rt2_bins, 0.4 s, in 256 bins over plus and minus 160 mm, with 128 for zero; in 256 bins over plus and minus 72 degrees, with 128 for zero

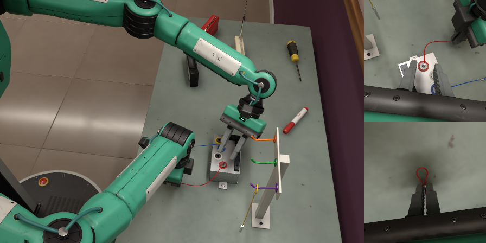R 599 -14 24, -1 0 -100, 9 100 0, 5. L 735 47 112, -32 -56 -76, -87 50 0, 29. Camera 675 -483 924, -8 60 -79, 99 13 0

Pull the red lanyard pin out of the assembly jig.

0 128 128 128 128 128 128 255 124 119 112 128 128 128 187
